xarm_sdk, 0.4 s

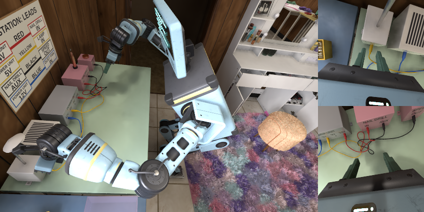R 569 -107 173, 40 0 -92, 2 -100 1, 70. L 682 436 86, 42 0 -91, 1 -100 0, 31. Base. Camera 349 698 729, -10 -69 -72, -99 1 14
right.set_servo_cartesian([569.3, -106.6, 173.5, 179.4, -23.6, 1.4])
right.set_gripper_position(538)
left.set_servo_cartesian([682.1, 436.4, 86.1, 179.9, -25.0, 0.7])
left.set_gripper_position(238)
base.move(0.0, 0.0, 0.0)

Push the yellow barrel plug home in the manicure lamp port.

right.set_servo_cartesian([569.3, -106.7, 173.4, 179.4, -23.6, 1.4])
left.set_servo_cartesian([688.5, 435.0, 66.8, 179.8, -25.3, 0.8])
left.set_gripper_position(192)
base.move(-0.1, 0.0, 0.0)
